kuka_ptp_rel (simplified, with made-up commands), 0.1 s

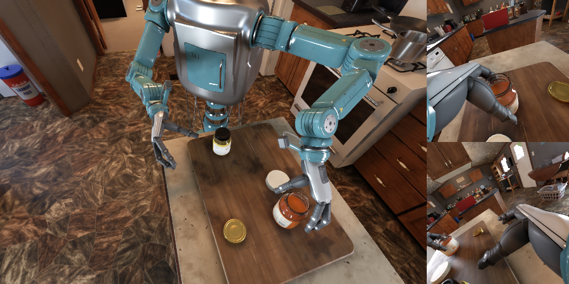R joints 56 3 -54 87 28 -39 91, 560 177 116, 0 94 -34, 100 0 0, 96, tips 15 -13 123, 21 106 124, 4 107 125. L joints 125 78 -125 99 55 -56 103, 559 509 83, 36 -22 -91, -50 -86 0, 96, tips 15 9 124, 21 -103 125, 4 -103 125. Torso joints 286. Camera 818 404 576, -55 -28 -79, -48 88 2

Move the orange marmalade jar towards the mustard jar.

L: SET_thumb({thumb_x -0.3, thumb_y -2.1, thumb_z 0.5})
L: SET_index({index_x 0.0, index_y 2.0, index_z 0.5})
L: SET_middle({middle_x 0.5, middle_y 1.6, middle_z 0.5})
